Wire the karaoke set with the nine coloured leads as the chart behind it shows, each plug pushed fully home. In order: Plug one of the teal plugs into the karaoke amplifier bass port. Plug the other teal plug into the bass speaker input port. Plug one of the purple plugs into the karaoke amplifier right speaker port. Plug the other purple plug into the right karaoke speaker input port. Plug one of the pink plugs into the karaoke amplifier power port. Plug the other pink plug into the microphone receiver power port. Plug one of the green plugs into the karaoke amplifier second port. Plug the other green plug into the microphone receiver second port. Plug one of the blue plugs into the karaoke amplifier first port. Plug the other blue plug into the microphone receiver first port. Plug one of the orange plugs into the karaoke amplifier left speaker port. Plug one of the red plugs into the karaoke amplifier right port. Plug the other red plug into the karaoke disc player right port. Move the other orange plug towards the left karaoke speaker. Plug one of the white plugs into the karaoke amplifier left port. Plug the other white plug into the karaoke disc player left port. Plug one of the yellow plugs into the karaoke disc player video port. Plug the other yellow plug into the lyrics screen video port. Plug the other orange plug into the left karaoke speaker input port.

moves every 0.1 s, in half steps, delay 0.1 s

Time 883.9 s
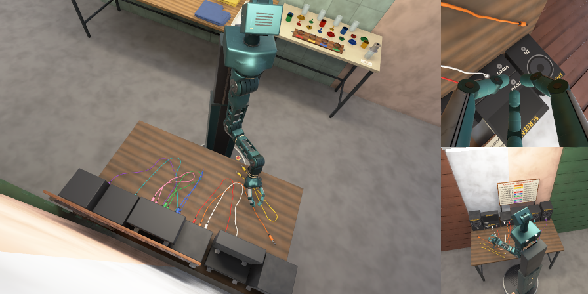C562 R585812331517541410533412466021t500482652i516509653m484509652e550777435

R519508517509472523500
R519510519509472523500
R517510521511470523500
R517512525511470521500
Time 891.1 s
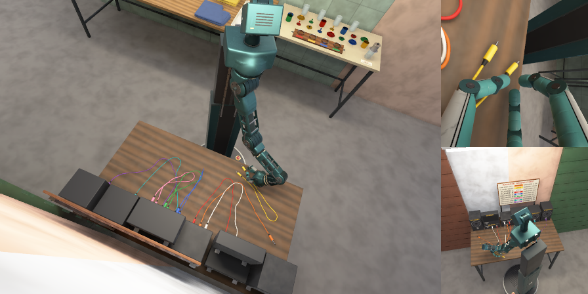C562 R584835389462565566558462572015t500483652i514508652m487508652e574770409

R472510529492500496500t500499500i500500501m499500500
R481516521t500502499i497498499m503498499
R491520514t500500501i502501501m498501502
R498516506t500501500i498499499m501499500
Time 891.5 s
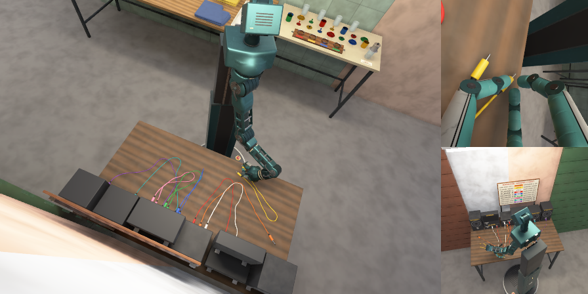C562 R578837395464570562557464574012t500484652i512507652m488507651e566774418

R500510500t500504499i495497498m504497498
R500506498t500500501i501501501m499501501
Rt500499501
hold
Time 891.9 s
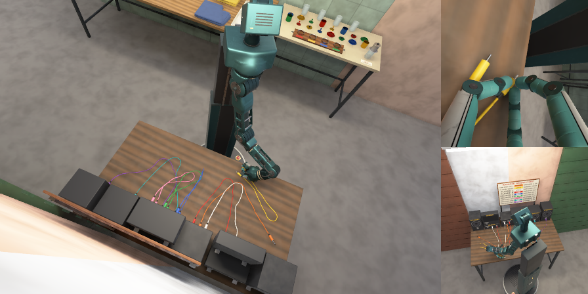C562 R578840395464569562557464573007t500487651i509505651m490506651e566774418

Rt500502501i499499501m501499501
Rt500502499i498499499m502499499
Rt500505498i494496497m507496497
Rm505497497
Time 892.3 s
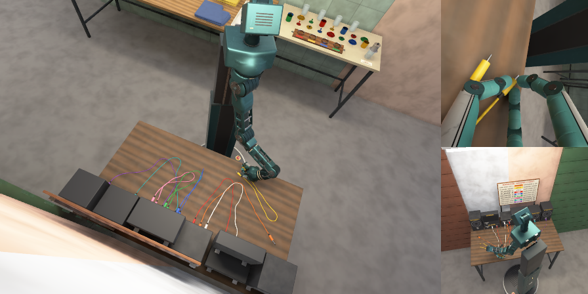C562 R578840395464569562557464573010t500487653i511506652m488507653e566774418

R498500500t500502499i498499499
R488500501
R474500503
R468500502m502499499
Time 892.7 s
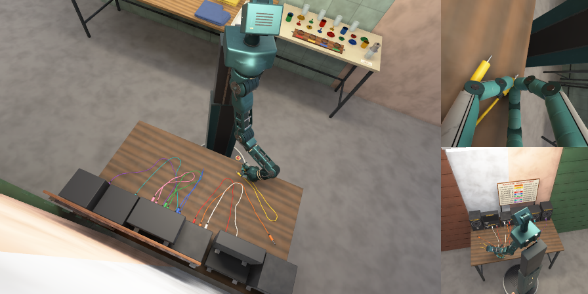C562 R577840395464569562557464573004t500489652i507504650m490505651e565774419

R468500502
R470500502
R470500502
R468500502
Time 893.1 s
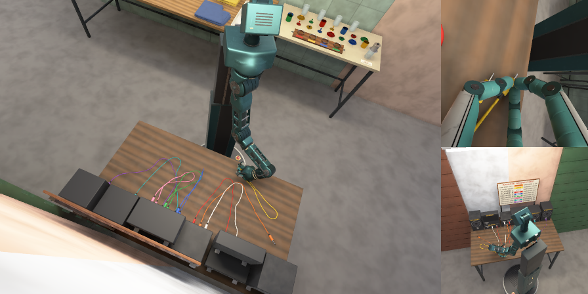C562 R570840396464569562557464573004t500489651i507504650m491505651e560776423

R470500502
R482500503t500500501i501501501m501500500
R494500502t500497501i504503502m497502501
R500490500t500492501i508505502m493504501
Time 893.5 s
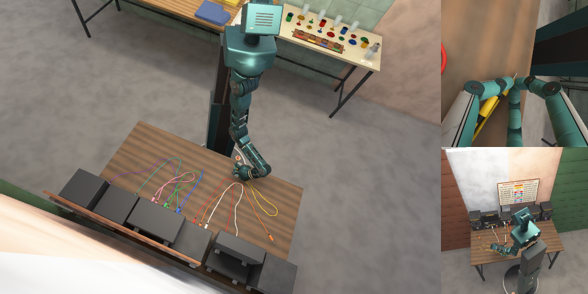C562 R565840396464569562557464573004t500489651i508504650m491505651e558776424

R502480498m493504501
R513480487502500502500i505503501
R524488471506500504500
R530492464508500504500
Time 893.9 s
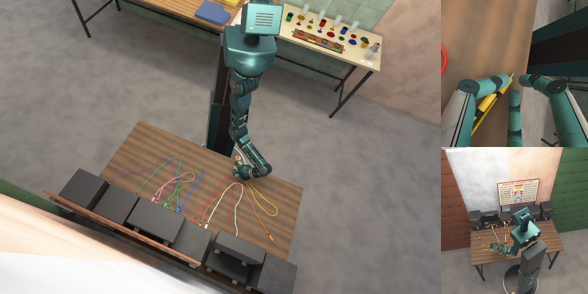C562 R566836394463569563558464573020t500481652i515509652m484509652e560775421

R532492464510500505500
R532490466508500504500
R530492468506500504500
R517496481504500502500
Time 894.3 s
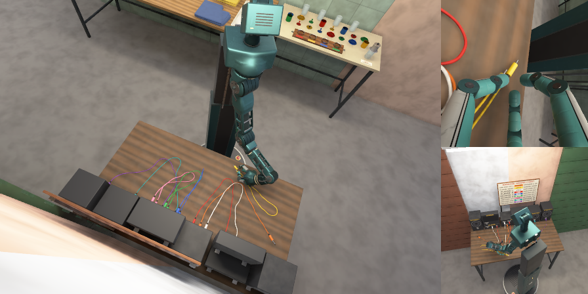C562 R572835388461563567559461571021t500481652i516509653m484509652e567772412

hold
R500500500
hold
R498500502
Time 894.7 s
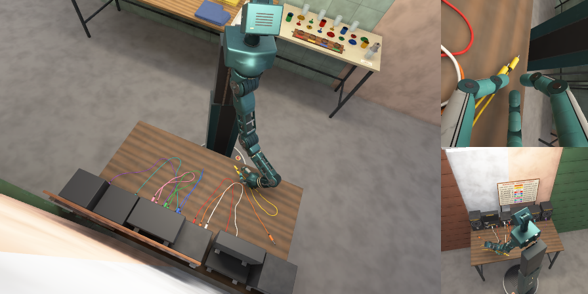C562 R574834385461562568559461570021t500481652i516509653m484509652e570770408

R489502513500492500500
R479502525500484500500
R472502533500480500500
R472504533500482500500
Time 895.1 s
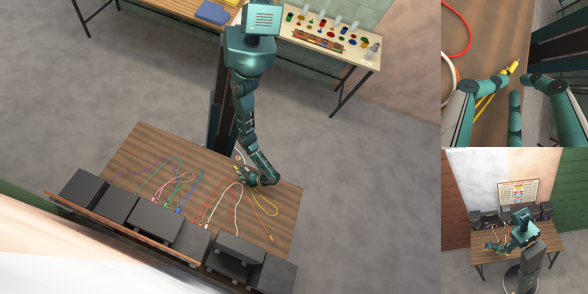C562 R571834388456562565554461575021t500481652i516509653m484509652e566773415

R476512529500488500500
R481520521
R489524511
R496522506
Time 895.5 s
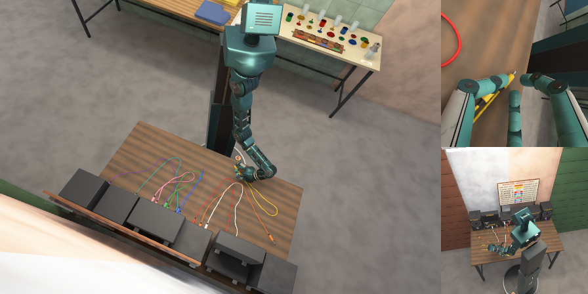C562 R567837394451562561548461578021t500481652i516509653m484509652e563775420

R498518502
R500512500
hold
hold
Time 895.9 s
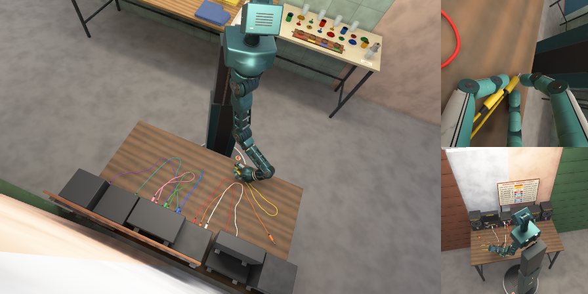C562 R566841394451562561548461578020t500482652i516509653m484509652e563775420

Rt500501501i497498500m502499500
Rt500503501i495497500m504498500
Rt500504501
Rt500500499i498499499m501499500
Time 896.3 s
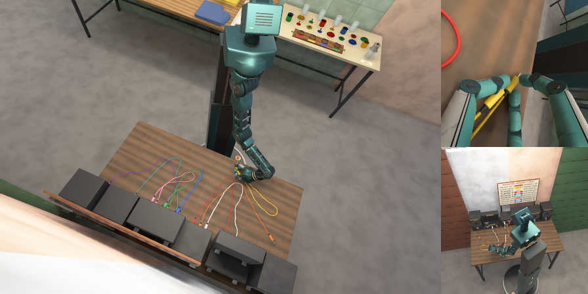C562 R566841394451562561548461578016t500484652i514508653m485509652e563775420

Rt500503498i496498497m505497497
Rt500506497i492496495m509495495
Rt500508497i491495495m510494494
R500496500t500506497
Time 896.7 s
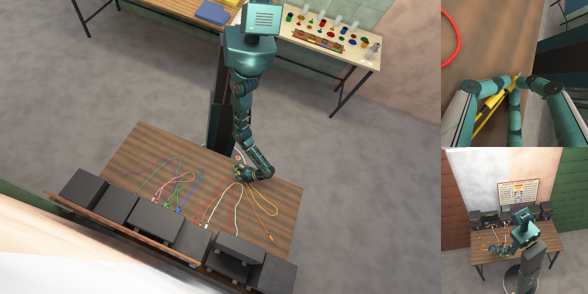C562 R566841394451562561548461578006t500487651i507504649m489507651e563775420

R500490500t500504498i499500500m505497498
R500482494t500501500i504502503m502499500
R499474488
R499470478
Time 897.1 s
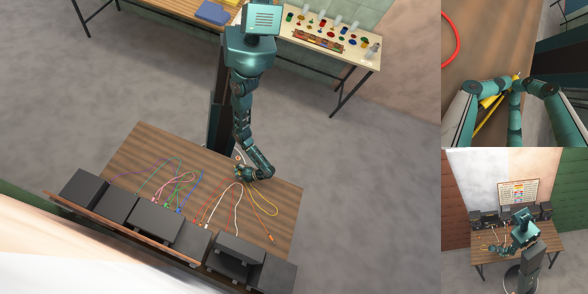C562 R566838393451562561548461578006t500486652i506503649m488507651e562775420

R500470470t500504498i501500500m503498498
R499480478i499500500
hold
R500500500t500502500m503498499
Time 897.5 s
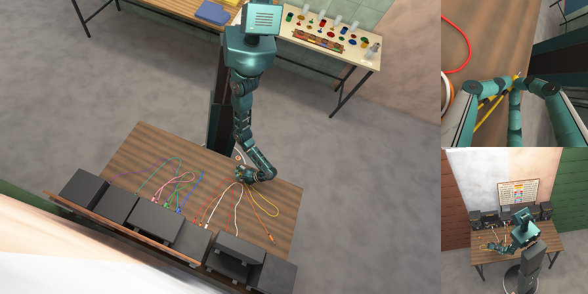C562 R566833389451562561548461578006t500487651i507504650m489506651e563774418

Rt500501500i499499499m503498499
Rt500498502i503502502m498501502
Rt500498501i501501501
Rt500502499i497498499m502499499
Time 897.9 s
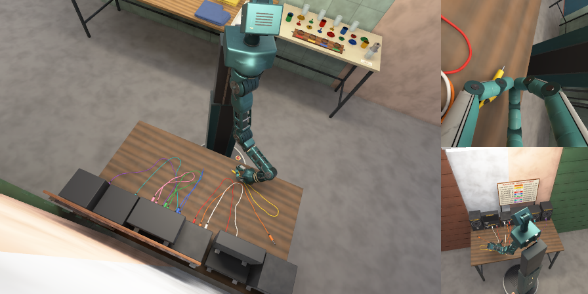C562 R566833389451562561548461578005t500488652i508505651m490506651e563774418

Rt500499501i502501501m499501501
R502500498t500501500i501500500m501500500
R519500489502494502500t500498501i503502501m498501501
R535500476502488502500t500495501i505503501m496502501
R544500470502486502500t500493501i508504501m494504501
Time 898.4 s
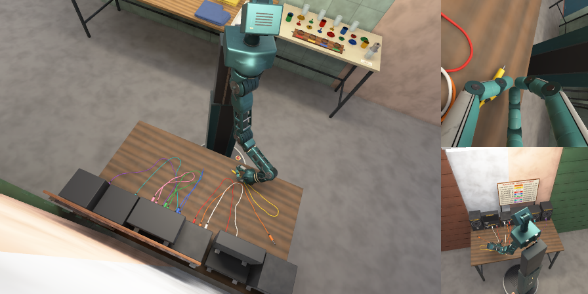C562 R567833388450561561547460579005t500488652i508505651m490506652e565774416

R546500470502486502500
R546500470502486502500
R540500472502488502500
R525500483
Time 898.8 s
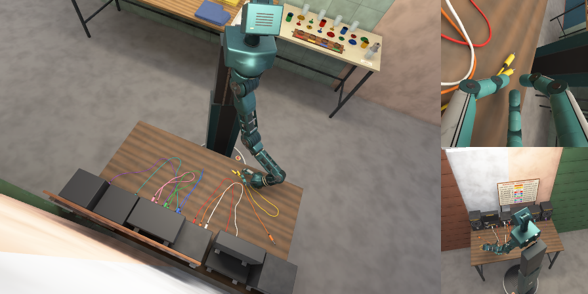C562 R578833381441559556538460583020t500482653i516509652m484509653e577767407

hold
R500500500
hold
hold
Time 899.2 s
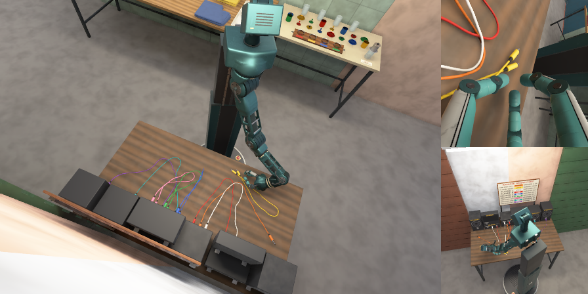C562 R580833379440559555537460584021t500481653i516509652m484509653e579767406

hold
R481502509496490492500t500504500i498499500m503498500
R463504518491482483500t500504499i497498499m503498499
R452504527487480481500t500507497i493496496m507496496
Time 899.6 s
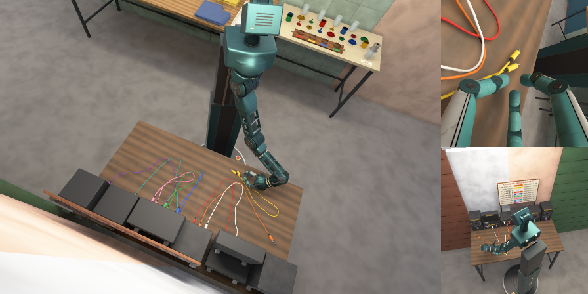C562 R579833379440561552534460585019t500482653i516509652m484509653e576769409

R452504527487480481500t500501500i499500500m501500500
R455506526489480481500t500503499i497498499m503498499
R457506524489482483500t500503499i496498499m504498499
R457506524487482483500t500499501i501501501m499501501
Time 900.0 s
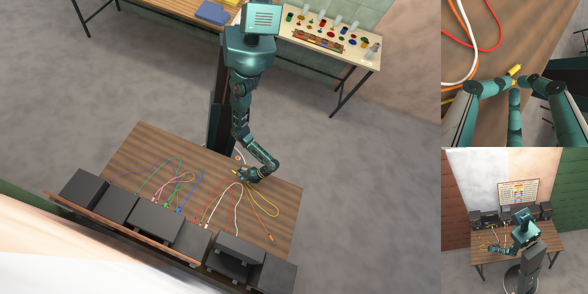C562 R569835385443574537515465592011t500487652i512507651m488507651e559776426

R459506522489482483500
R471514516493488490500t500496501i503502502
R483522509t500498500
R494520502
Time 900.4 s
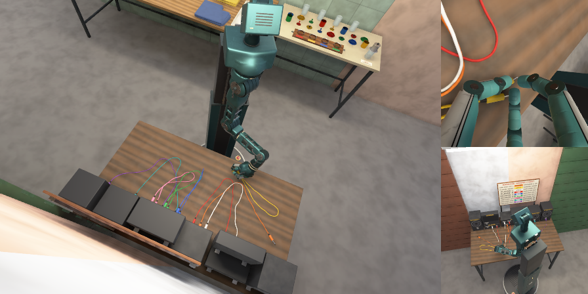C562 R561837389449582524500472596013t500485652i513507652m488507652e546777440

R500514500
hold
hold
hold
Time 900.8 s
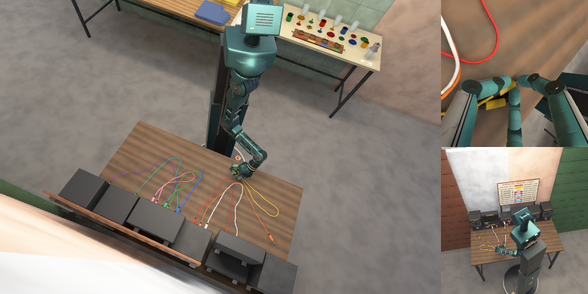C562 R560840389448582525500471596013t500485652i513508652m487507652e546777440

R500500500t500505500i496498500m504498500
hold
Rt500501500i499500500m501500500
Rt500502498i497498497m504498497
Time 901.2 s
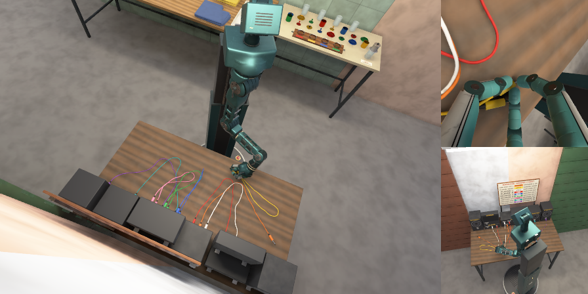C562 R560840389448582525500471596008t500488653i510506653m489506653e546777440

Ri496498497m505497497
Rt500505498i495497497m506496497
R494500504
R488500507500498500500t500502500i500500501m503498499
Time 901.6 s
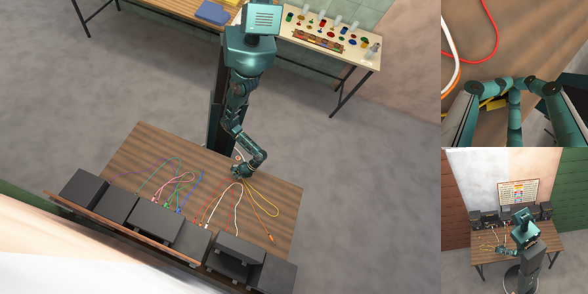C562 R560840389448582525500471596004t500489651i507504650m490506652e546777440

R481500513500496500500
R477500515500496500500
R477500515500496500500
R477502515
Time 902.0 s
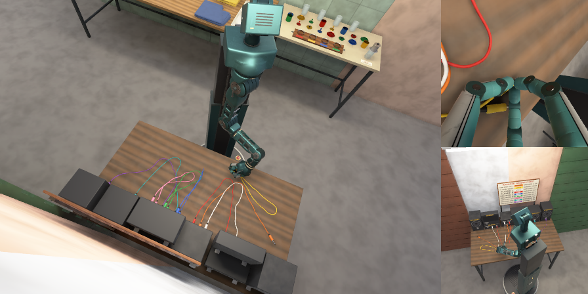C562 R557840391448582523498471596003t500490652i507504651m491505652e543777443

R477502515502496500500
R477500515t500501499i499499499m503498498
R483500511500498500500i500500499m502499498
Rt500499500i502501500m500500499
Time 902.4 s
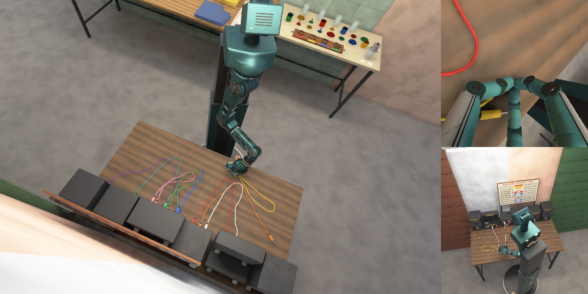C562 R552840394447582523496471596003t500490652i507504651m491505652e539776448

Rt500496501i505503502m497502501
Ri506503502
R500496500t500492501i507504502m494504501
R500484500t500492501i506503501
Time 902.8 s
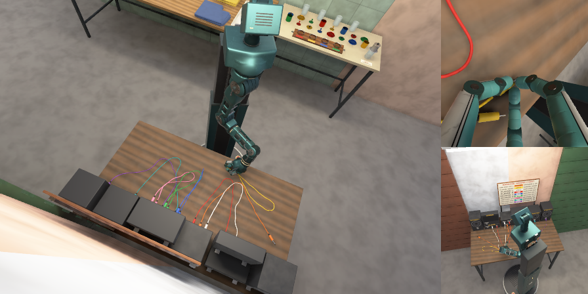C562 R551840395447582522495471596010t500486652i512507652m488507652e538776449

R510480497504500508500
R533486490509502519500t500499500
R549492485513506527500
R553494483512506531500
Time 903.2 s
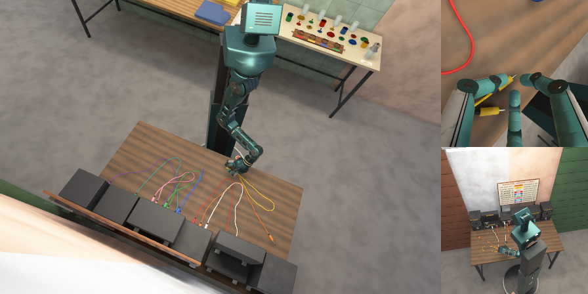C562 R554836394442578525497468595022t500480653i516509653m484509652e542777444

R553494483514506531500t500501500
R551492485514506529500
R539492488511506521500
R518496495503502510500
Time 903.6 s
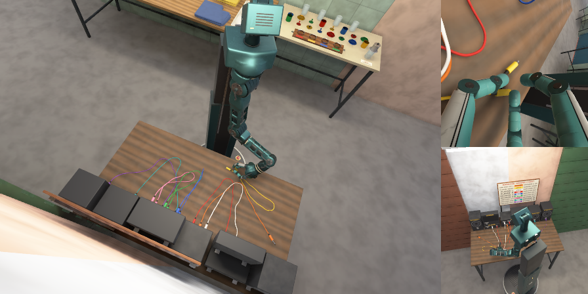C562 R566834391427558536511459590021t500481653i516509653m484509652e562776426

hold
hold
R500500500
R490502501498502494500t500501500i499499500m501500500
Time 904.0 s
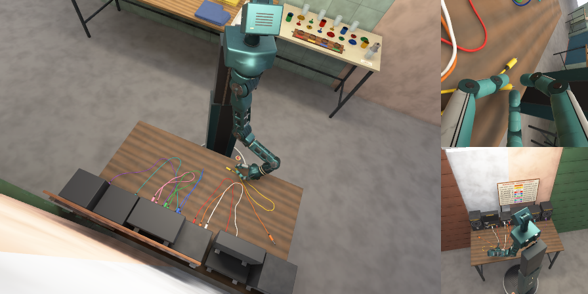C562 R567834391425556536513459590021t500481653i516509653m484509652e563776425

R472502506493506486500t500504498i495497498m505497498
R455504512489508479500t500503500i498499500m502499500
R449504513489506477500t500502499i498499499m502499499
R449504511489506477500t500504499i495497498m504497498
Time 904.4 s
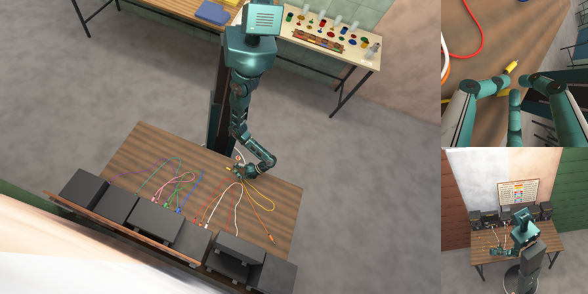C562 R561835392434566536512462592015t500484652i514508652m487508652e552777433

R451504511487506479500t500500501i499500500m500500501
R463508510491504485500t500502499i497498499m503498499
R478518507t500499501i502501502m498501502
R490522503
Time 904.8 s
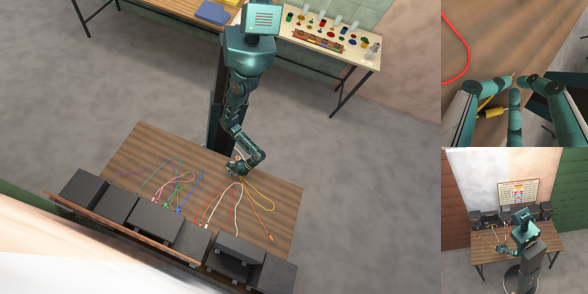C562 R552836394445576533511467594011t500486652i511507651m488507652e544777442

R498516502500500500500
R502508500
R500504500
hold
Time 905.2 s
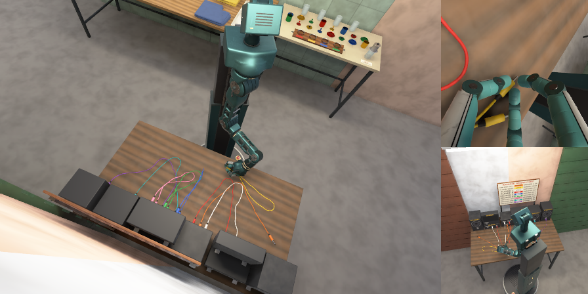C562 R551840395445577533511467594013t500485652i513507653m487507653e544777442

hold
Rt500505500i496498500m504497500
Rt500503499i495497498m505497498
Rt500502500i498499500m502499500
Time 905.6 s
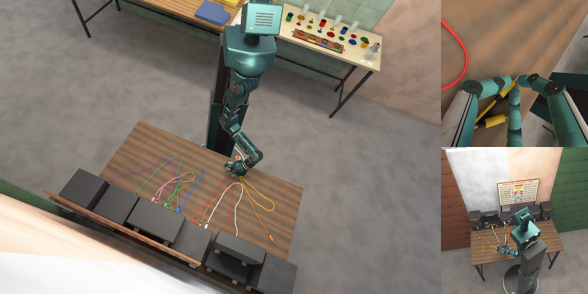C562 R551840394445577533511467594010t500487653i511506653m488507653e544777442

Rt500502499i498499499m503498498
Rt500506497i495497497m507496496
Ri494496496
R494500500m507496497
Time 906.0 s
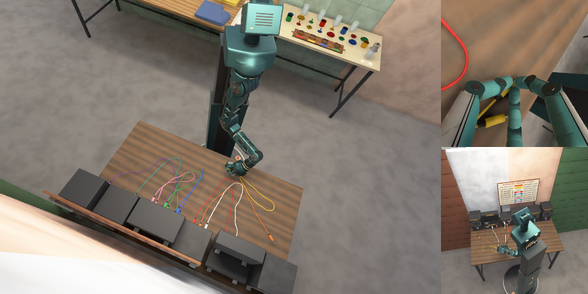C562 R551840394445577533511467594005t500489652i508505651m490506652e544777442

R484500501t500503499i498499499m505497497
R474500505t500501500i500500501m503498499
R472500504
R472500504
